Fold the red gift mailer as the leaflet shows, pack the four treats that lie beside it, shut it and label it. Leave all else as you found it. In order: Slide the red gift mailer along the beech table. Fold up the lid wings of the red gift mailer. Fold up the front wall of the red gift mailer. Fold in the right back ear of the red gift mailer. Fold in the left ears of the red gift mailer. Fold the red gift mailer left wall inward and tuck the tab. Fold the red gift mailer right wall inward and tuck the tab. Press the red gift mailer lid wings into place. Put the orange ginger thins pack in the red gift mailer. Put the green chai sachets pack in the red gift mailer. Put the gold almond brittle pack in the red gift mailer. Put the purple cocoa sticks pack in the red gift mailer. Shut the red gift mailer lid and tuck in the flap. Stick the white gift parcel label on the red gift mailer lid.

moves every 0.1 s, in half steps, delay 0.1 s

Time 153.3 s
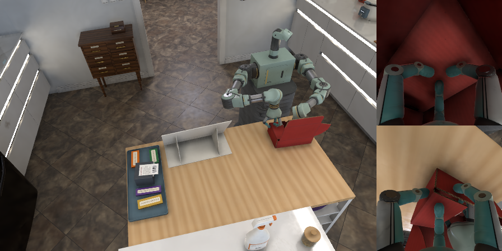C547 R618827546508598483599494512032t500471638i533521647m497502619e547786570 L648846535501600499599499486025t500522627i518491627m483490627e698788585

Rt500511488i497495499m492505510
Rt500507493i505501501m490506510
Rt500503497i510505502m488506510
Rt500502498i512508501
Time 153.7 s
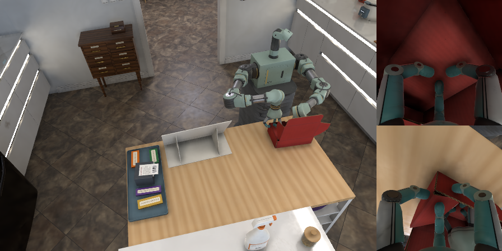C547 R618828546504599485599498511033t500472633i535518646m495504622e549784569 L648846535501600499599499486025t500522627i518491627m483490627e698788585

Rt500502498m490505508
Rt500502498i507505500m491504506
Ri505504500m492504506
Rt500502499i503502500m493503505
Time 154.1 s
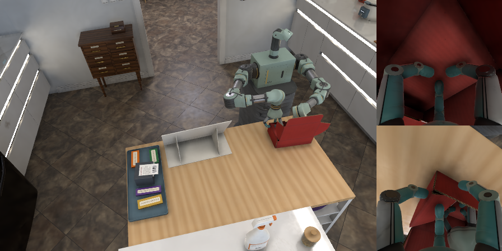C547 R618828546504599485599498511050t500469633i546526647m487508627e549784569 L648846535501600499599499486025t500522627i518491627m483490627e698788585

R503500503497500503500t500501500i495497497m491504506
R502500504t500498502i487493493m487507507
R500502503502502504500t500496503i485491490m486508507
R500506500507502504500t500496503i490494493m487507506
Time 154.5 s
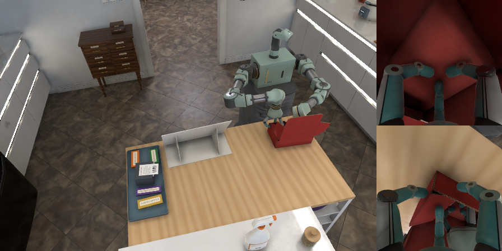C547 R618828547503599483599499511053t500467635i538522643m478514633e550784569 L648846535501600499599499486025t500522627i518491627m483490627e698788585

R500508497516502503500m489505504
R501512496524500503500m492503503
R501518496534500504500m494502502
R501524496539500505500t500501500
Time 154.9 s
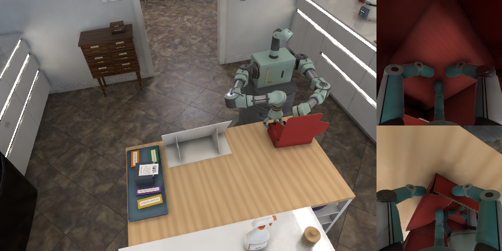C547 R618829547501600492599500511058t500463637i532518638m466520638e551784568 L648846535501600499599499486025t500522627i518491627m483490627e698788585

R500528497537500503500m499500501
R500530497531500504500m500499500
R499532499524500503500m502498500
R497528500519500503500m502497500
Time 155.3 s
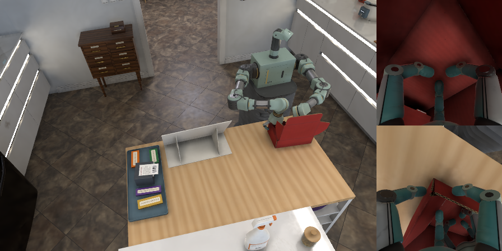C547 R618834547499599513599500511059t500464637i532518638m465521639e555785566 L648846535500600499599499486025t500522627i518491627m483490627e698788585

R497518500m503497499
Rm503497499
R500502500m503497499
Rm503496499
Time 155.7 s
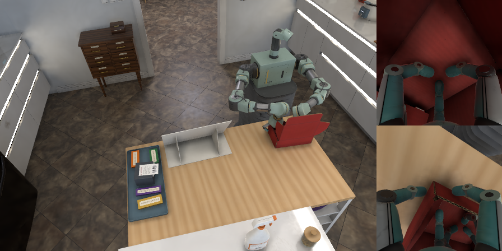C547 R618837547498598519599500511057t500464637i532518638m467520638e556787566 L648846535500600499599499486025t500522627i518491627m483490627e698788585

hold
Rt500501499i498499497m504496497
R500504500t500510495i490495495m511493495
R500508500497498500500t500511495i490494495m511493495
R497510500493498499500t500509497i501501501m510493497
R494510500489500498500t500495502m507494498
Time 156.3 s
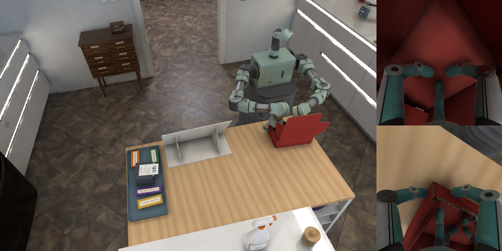C547 R618838547498598519599500511047t500469635i528516635m474517634e556788566 L648846535500600498599499486025t500522627i518491627m483490627e698788585

R492510503486500498500t500494503m511491499
R492508506486500498500m511491498
R489504506483500498500m511491499
R488502508482502500500t500510493i490494495m507492493
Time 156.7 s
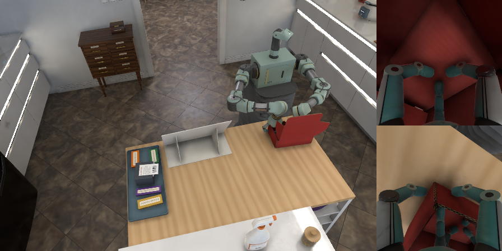C547 R617839547499599511599500512047t500464637i530518637m482515635e553789567 L648846535500600499599499486025t500522627i518491627m483490627e698788585

R488502508477502499500t500518489i480489488m514487486
R486502509477502499500t500522485i474485480m520483477
R486500507473502497500t500514491i480489485m517484482
R488498505470502495500t500516493i479488485m514485489
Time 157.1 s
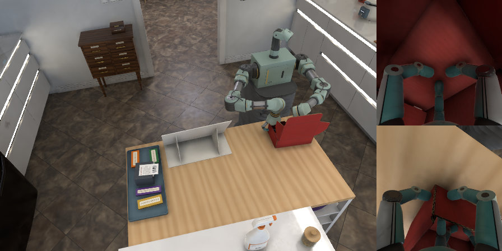C547 R616840549500600500599500512025t500476630i521512631m492511628e549790568 L648846535500600498599500486025t500522627i518491627m483490627e698788585

R489498504469502496500i481490488m507488498
R489500504470502495500
R493502502479502497500
Rt500511492i483493488m505489494
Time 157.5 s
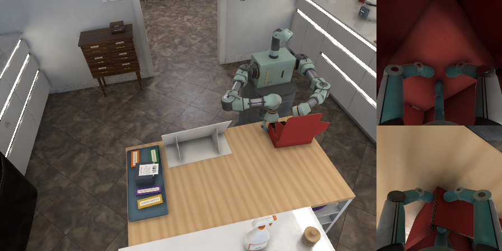C547 R614839549502598483599500512014t500482630i518508629m499508626e545791570 L648846535500600498599499486025t500522627i518491627m483490627e698788585

R496504499m506488493
hold
Rm506488494
hold
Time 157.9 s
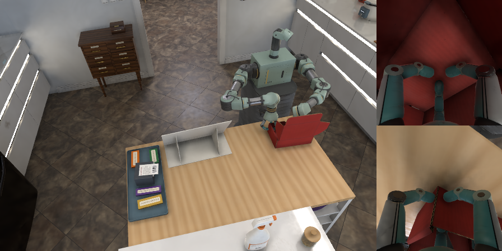C547 R614839549503597478599500512014t500482630i517508629m498508627e544791571 L648846535500600498599499486025t500522627i518491627m483490627e698788585

hold
hold
Rt500509493i485495491m504489496 L500504503t500502505i503497505m496498505
Rt500507494i489497494m500491499 L499476504503498503500t500500504i501499504m499500503
Rt500505495i491498496m498493501 L492434503499496513500t500498503i498501502m502501502
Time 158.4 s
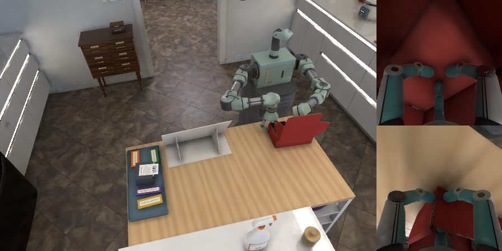C547 R614839549503597478599500512013t500482630i517508629m498508627e544791571 L648846535500600499599499486025t500522628i518490627m483490628e698788585

R496504499497500500500t500503496i493499497m496494502 L482392503494494524500t500496500i495503499m505503499
Rt500503497i495500499m495495503 L472364505489494533500t500495499i494503498m506503498e532458507
Rt500502498i498501500m495495502 L465364504488494538500t500501502i502498503m497499503
Rt500502499i500501501 L470406503493496529500t500498503i500500504m500500504
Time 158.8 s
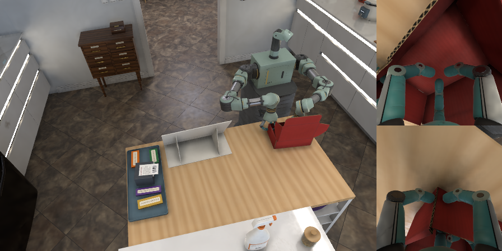C547 R614840548503597477599500512013t500482629i515508628m496508629e543791571 L645832534490599497599509489018t500518630i515492629m486492629e702782586

Ri501502501m497496501 L483450501t500498502i499501503m501501503
Rt500507499i496498500m502494501 Lt500496501i497502501
Rt500506499 Lt500495500i496502500m504502500
Ri496497499 Lt500495500i496502500m504502500
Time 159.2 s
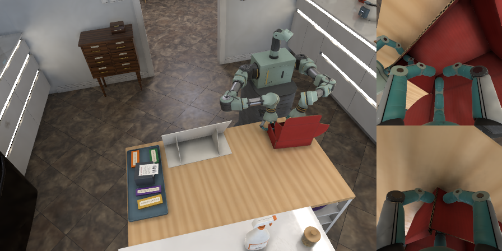C547 R614840549503597477599500512013t500482629i514509629m494507630e543791571 L641821534478597493597521490016t500516633i514492632m486492632e703779586

Rm502494499 Lt500495500i496502500m504502500
R501498501i496497497m502494498 Lt500496500i496503500m504503500
Ri496498497 Lt500495500i496503500m504503500
Lt500495500i496503500m504503500
